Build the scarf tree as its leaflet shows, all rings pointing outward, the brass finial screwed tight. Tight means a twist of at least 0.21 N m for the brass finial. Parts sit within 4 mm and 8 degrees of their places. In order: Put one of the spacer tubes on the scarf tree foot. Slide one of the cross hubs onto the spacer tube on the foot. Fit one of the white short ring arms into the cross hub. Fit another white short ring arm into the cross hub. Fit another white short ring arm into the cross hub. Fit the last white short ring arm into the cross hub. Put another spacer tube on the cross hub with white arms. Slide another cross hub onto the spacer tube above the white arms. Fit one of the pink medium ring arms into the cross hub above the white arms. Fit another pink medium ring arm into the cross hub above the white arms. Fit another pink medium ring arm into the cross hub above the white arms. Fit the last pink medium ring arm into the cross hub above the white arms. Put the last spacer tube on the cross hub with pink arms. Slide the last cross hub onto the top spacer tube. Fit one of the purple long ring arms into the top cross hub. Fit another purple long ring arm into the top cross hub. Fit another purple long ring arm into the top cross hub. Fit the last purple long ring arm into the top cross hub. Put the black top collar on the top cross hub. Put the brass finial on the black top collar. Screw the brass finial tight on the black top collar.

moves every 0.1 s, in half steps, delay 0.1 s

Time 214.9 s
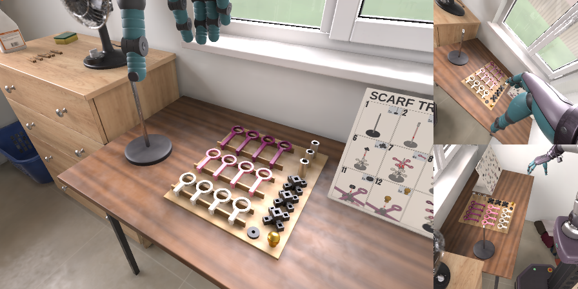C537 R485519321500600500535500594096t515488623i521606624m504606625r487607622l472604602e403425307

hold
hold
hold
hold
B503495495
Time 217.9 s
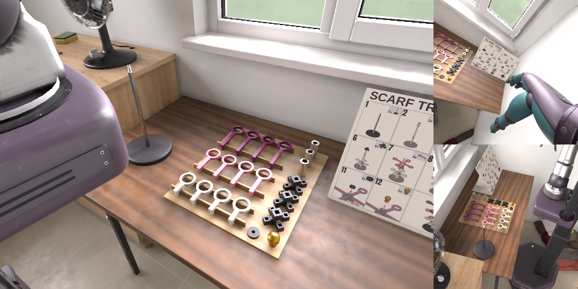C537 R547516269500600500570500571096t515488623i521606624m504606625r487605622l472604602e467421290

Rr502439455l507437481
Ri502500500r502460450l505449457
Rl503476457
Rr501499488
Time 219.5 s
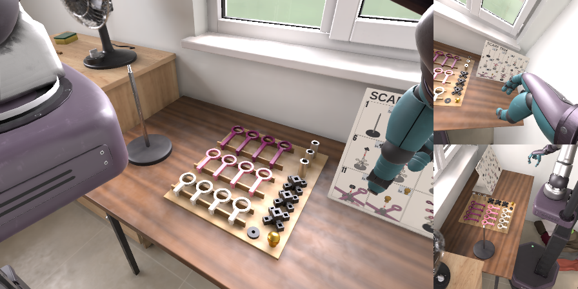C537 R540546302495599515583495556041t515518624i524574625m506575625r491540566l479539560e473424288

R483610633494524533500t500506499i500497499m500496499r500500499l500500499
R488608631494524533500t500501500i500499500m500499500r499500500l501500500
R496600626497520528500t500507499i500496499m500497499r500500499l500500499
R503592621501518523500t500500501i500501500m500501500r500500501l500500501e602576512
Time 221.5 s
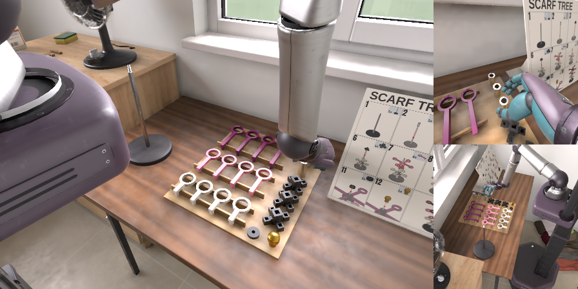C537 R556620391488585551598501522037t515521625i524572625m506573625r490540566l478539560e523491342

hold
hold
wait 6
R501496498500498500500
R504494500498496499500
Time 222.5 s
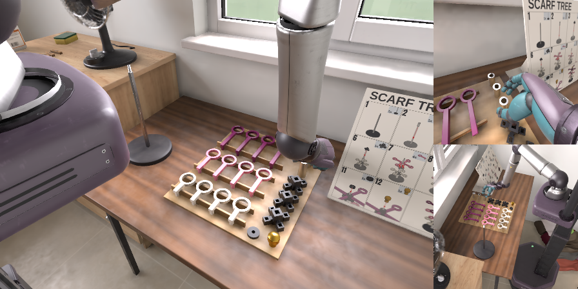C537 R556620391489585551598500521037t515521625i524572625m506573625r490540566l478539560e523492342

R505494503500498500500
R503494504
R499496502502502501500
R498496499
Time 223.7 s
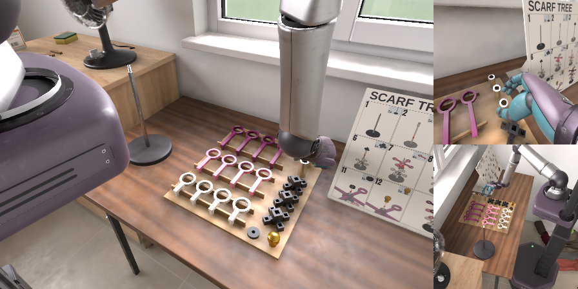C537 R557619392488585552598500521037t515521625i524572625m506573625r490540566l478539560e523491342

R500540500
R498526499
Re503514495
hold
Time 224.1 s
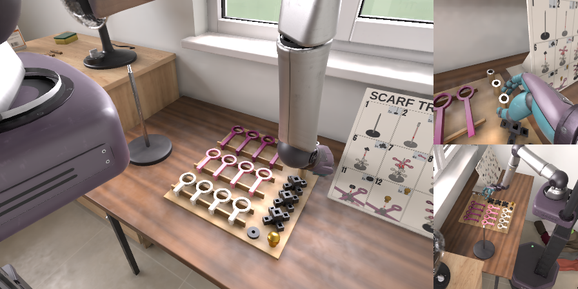C537 R557626392488585552598500522037t515521625i524572625m506573625r490540566l478539560e523498343

hold
hold
Rt500506500i500496501m500496501
hold
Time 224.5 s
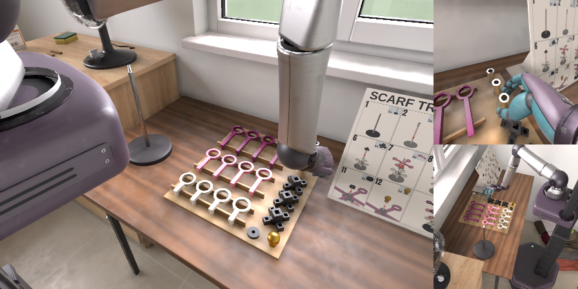C537 R557626392488585552598500521037t515521625i524572625m506573625r490540566l478539560e524498342

Rt500506500i500495500m500495500
Rt500505500i500493500m500494500
Rt500505500i500493500m500494500
Rt500505500i500494500m500495500
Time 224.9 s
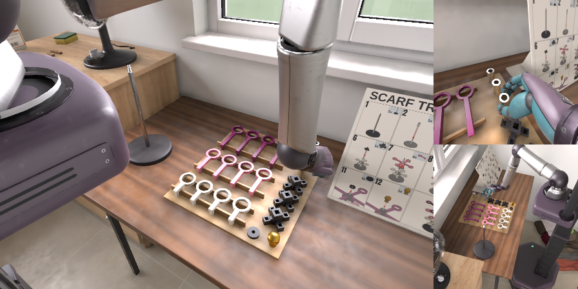C537 R557626392488585552598500521023t515528625i524566626m506567626r490540566l478539560e524498342

Rt500505500i500493500m500494500
Rt500500499m500499499
Rt500506498i499497499m500497499r500500499l500500499
Rt501512497i499496498m500496498r500500497l501500497
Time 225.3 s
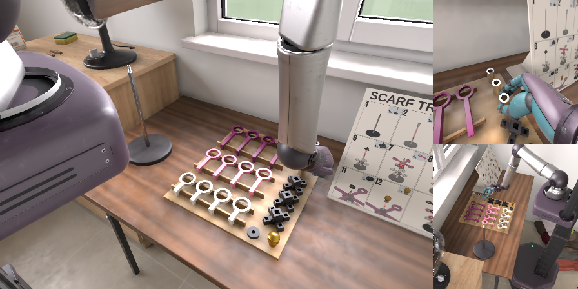C537 R557626392488585552598500521018t515528625i524560626m507563626r490540566l478539560e524498342

Rt502516496i499496498m499494498
Rt502514496i499495498m499494497r500500497
Ri499493498m499492497r500500497l501500497
Rt501513496m500492497
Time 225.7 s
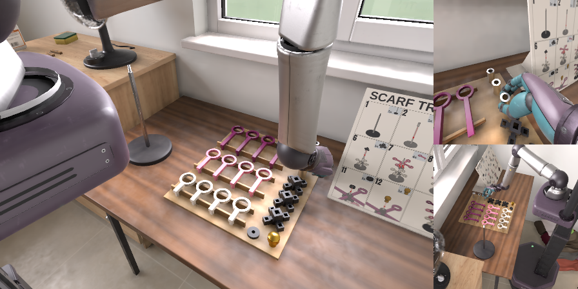C537 R557626392488585552598500521015t515532624i524560626m506563625r490540563l479539557e524498342

Rr500500497
Rr500500497l500500498
R498494499
R498474499r500501497l500500498
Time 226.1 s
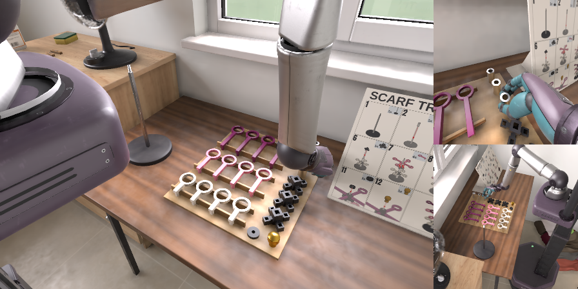C537 R557626392488585552598500521015t515532624i524560626m506563625r491540560l479539554e524498342

R496452500501496498500
R476438508501480498500
R449438516502460496500r499501499l500501499
R416440527502436496500e506452463
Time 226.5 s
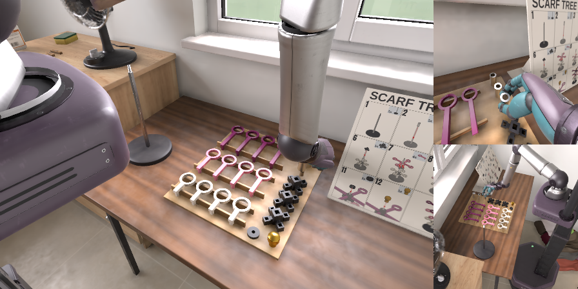C537 R555619392486585551596499527015t515532624i524560626m506563625r491541557l479539553e523493342

R389442535504418497500
R369436540504408497500r500501499l500501499
R356428543503406499500
R351418544500412500500
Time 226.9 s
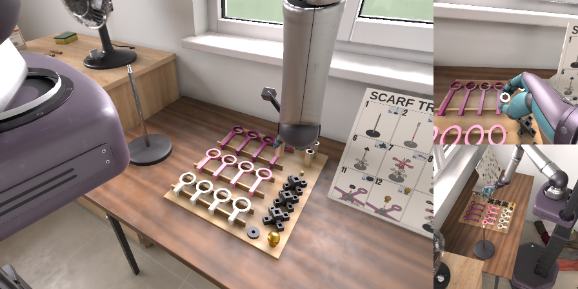C537 R536609398467585541575497567015t515532624i524560626m506563625r490542557l478541551e523484337

R348412545498420499500
R350406542497430501500
R352402538496438500500
R355398537496446500500
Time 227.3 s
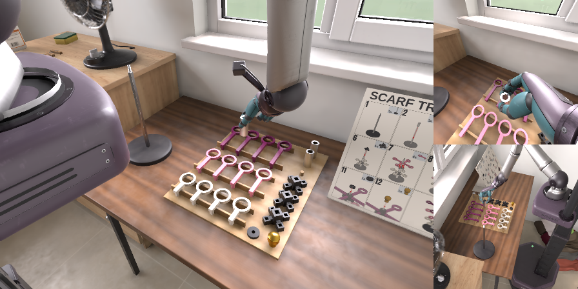C537 R511594405453585522538497593015t515532624i524560626m506563625r490542556l478541551e517471342

R357398536494454499500e413404547
R362402536496460500500e409410541
R367406535496466500500
R375412537496472500500
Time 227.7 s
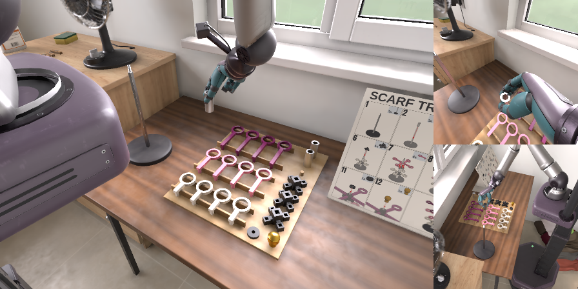C537 R487578411450586506512500599015t515532624i524560626m506563625r490542556l478541551e504455350

R381418535497476501500
R387426536497480501500
R391434536499484502500
R398440535501488503500
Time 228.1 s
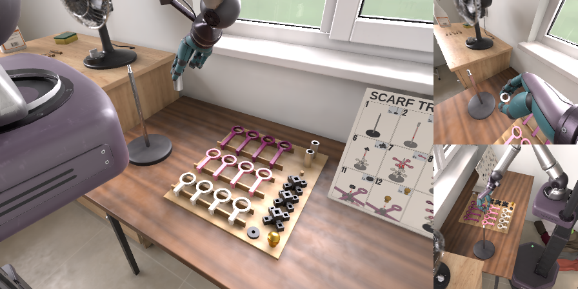C537 R467564417450586497498502600015t515532624i524560626m506563625r490542556l478541551e490443353

R403444535501492503500
R410448534503494504500
R417452534
R429462529503498504500e462482508
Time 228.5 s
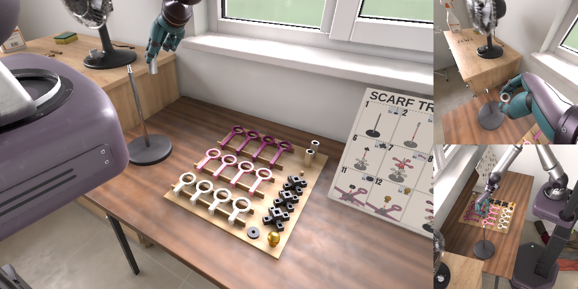C537 R451555423449586495493502600015t515532624i524560626m506563625r490542556l478541551e480437354

R442470524503500504500
R463480515
hold
hold
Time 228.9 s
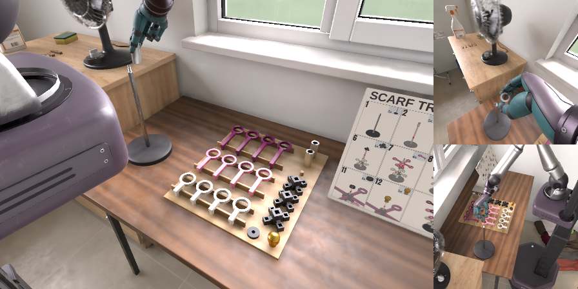C537 R442551428447585496493501600015t515532624i524560626m506563625r490542556l478541551e475434355

R500498496
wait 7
R500500496
hold
hold
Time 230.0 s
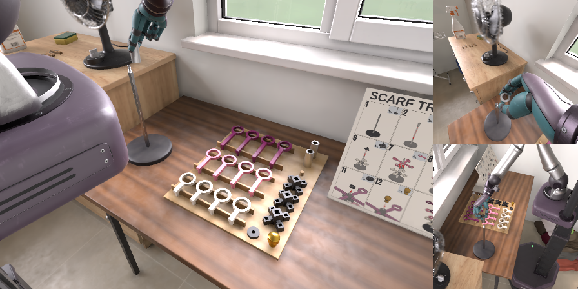C537 R442551428447585496493500600015t515532624i524560626m506563625r490542556l478541551e475434354

R502498496
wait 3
R482498495504500497500
R466500496505500496500
R460506495507500495500
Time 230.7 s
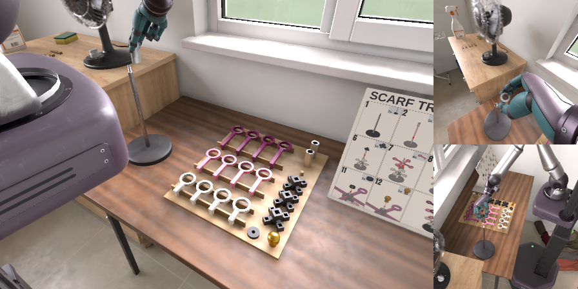C537 R442551428447585496493500600015t515532624i524560626m506563625r490542556l478541551e475434354

R467514494
R482520495504500497500
R493524496
R497524496
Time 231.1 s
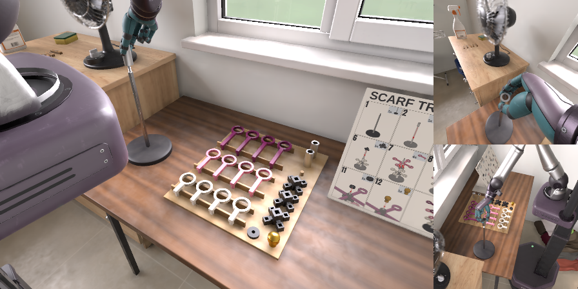C537 R436553427449586499493497600015t515532624i524560626m506563625r490542556l478541551e476435356

R499526497
R500524496
R500528496
R500542496
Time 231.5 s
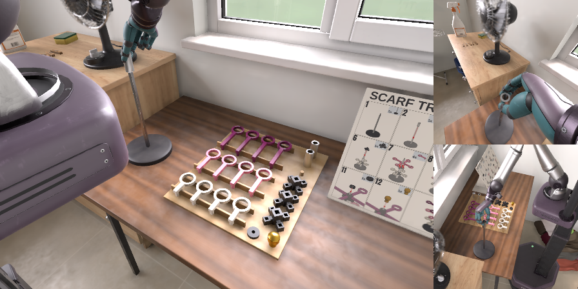C537 R435557427450586499493497600015t515532624i524560626m506563625r490542556l478541551e477438359

R499562497
R499586497i498493497r500501499l500501500
R501602498
R501612498
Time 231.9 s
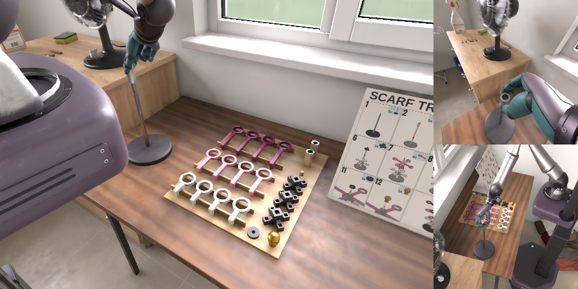C537 R435567427450586499493497600015t515531624i524560626m506563625r490542556l478541551e480445365

R502616496
R500616496
R500616496e506606557
R499616497e508608549
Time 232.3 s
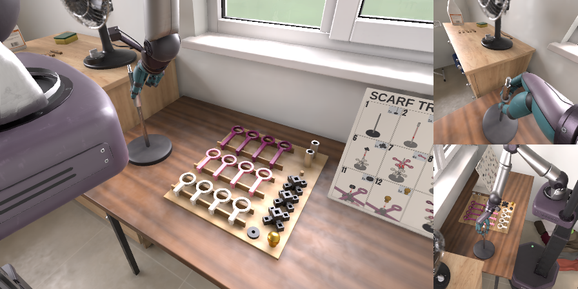C537 R436586427450586499493497600015t515531624i523560625m506563625r490543556l478542551e481461377

R502618496
R501616498
R502614496
R500600496
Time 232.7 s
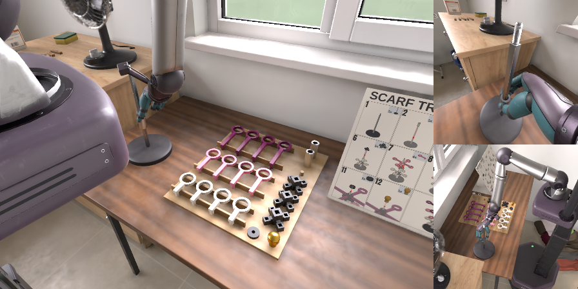C537 R435606427449586499493497600015t515531624i523560625m506563625r490543556l478542551e482479385

R500584496
R499558497
R501536498
R501516498
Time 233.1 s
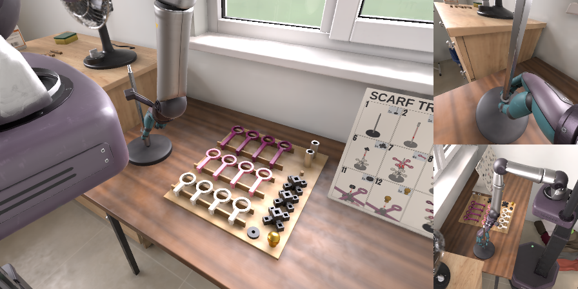C537 R435622427450586499493497600015t515531624i523560625m506563625r490543556l478542551e481494388

hold
hold
R500500496t500509498i499495499m500495498
R500498496t500503499i500498499m500498499
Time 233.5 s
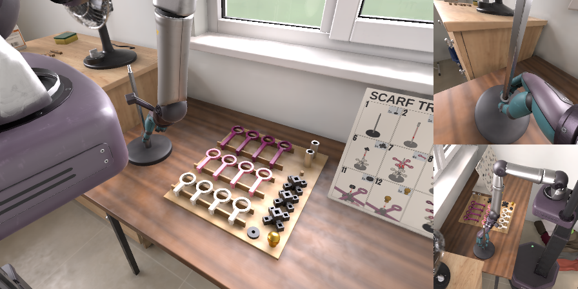C537 R435624427450586499493497600015t516531624i523560625m506563625r490543556l478542551e481496388

Rt500499500i500501500m500501500
Rt500497500i500503500m500503500
Rt500495500i500505500m500505500
R501494498t500491500i500511500m500509500r500498504l501498503
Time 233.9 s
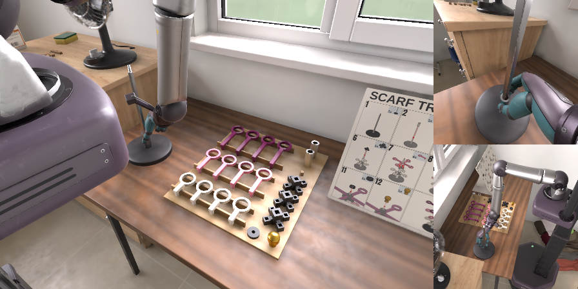C537 R436624427450586499493497600020t515529624i524562625m506565625r490543556l478542551e481496388

R512478499t500494500i500509500m500506500r500499503l500499503
R527458500i500506500m500503500r500498507l501498505e522462484
R547434500500504500500i500501500r500499504l500499503e532436474
R561410500500510500500e537414463
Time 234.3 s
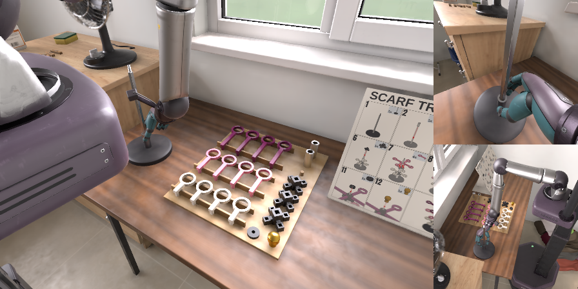C537 R438620428450586499493497600034t515522624i524572625m507572625r490541561l478540555e482494388

R554378496500520500500r500500502l500500502e516384461
R535352493500530500500e494354454
R515334488498536499500r500500502e467336447
R507328486498540499500r500500502l500500502e450330436
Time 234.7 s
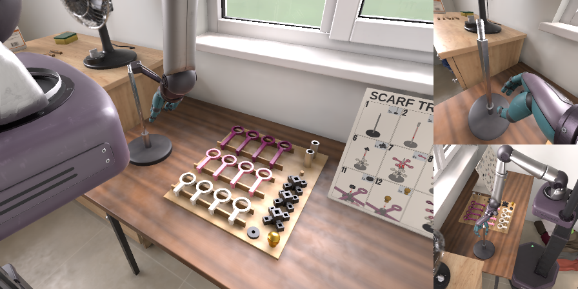C537 R446600428450587506506497600034t515522624i524571625m506572625r490541564l478540557e486476381

R509326482497542501500
R516328481497546501500r500500502
R535336475496554500500l501499501
R556352466494564499500e383362387
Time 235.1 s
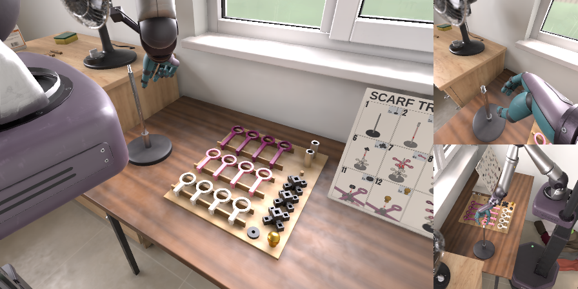C537 R449570426453587517531498595034t515522624i524571625m506572625r490540566l478540559e476447369

R591392455493574501500e376398409
R618438446492580503500e384440449
R637498445491578504500e416490506
R645542447491572504500e443528558
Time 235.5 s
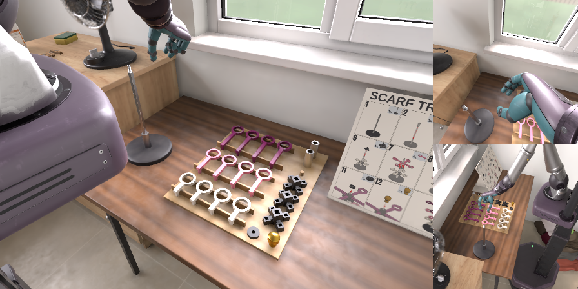C537 R464554419463588531567502574034t515522624i524571625m506572625r490540566l479539560e456427353

R642578447492566503500e461564601
R638594447492560503500e467592625
R630602441492562503500e453620638
R625604432492564503500e434650641
